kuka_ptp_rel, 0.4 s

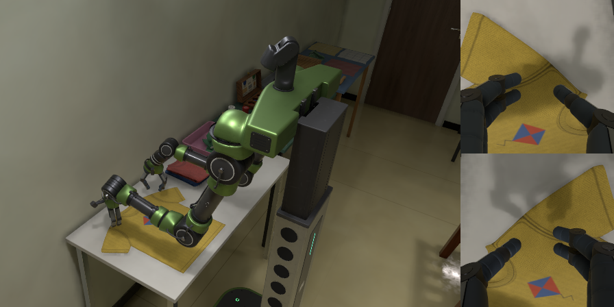R joints -16 17 87 12 -66 163, 613 -50 67, -1 0 -100, -85 -53 0, 40, tips 0 -29 146, 12 28 147, -12 28 147. L joints 5 14 91 23 -72 145, 612 223 68, 0 0 -100, 87 -50 0, 40, tips 0 29 146, 12 -28 147, -12 -28 147. Torso joints 629. Base. Camera -407 1178 1328, 38 -74 -55, -86 -50 8

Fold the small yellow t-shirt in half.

R: PTP_REL {A1 0.08, A2 0.01, A3 -2.57, A4 0.30, A5 2.48, A6 -0.66}
R: GRIP(40.0)
L: PTP_REL {A1 0.06, A2 0.09, A3 -2.55, A4 0.35, A5 2.24, A6 -1.06}
L: GRIP(39.8)
